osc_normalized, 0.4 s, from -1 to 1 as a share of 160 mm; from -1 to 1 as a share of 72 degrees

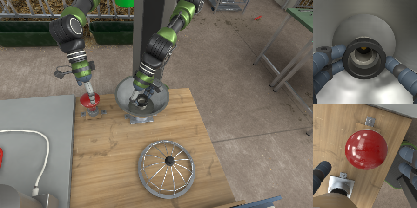R 613 -74 142, 0 0 -100, -67 -74 0, 93, tips 0 -56 145, 12 54 147, -12 55 147. L 548 133 109, 0 0 -100, 91 -41 0, 49, tips 0 34 145, 12 -32 146, -12 -33 146. Base. Camera 1019 250 715, -61 -7 -79, -26 96 12

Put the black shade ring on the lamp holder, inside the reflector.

[0.000, 0.000, 0.000, 0.000, 0.000, 0.000, -0.49, 0.000, 0.000, 0.000, 0.000, 0.000, 0.000, 0.000, 0.000, 0.000, -0.001, 0.006, -0.061, -0.001, 0.001, 0.035, 0.45, 0.000, 0.009, 0.001, 0.000, -0.012, 0.006, 0.000, -0.014, 0.004, 0.000, 0.000, 0.000]
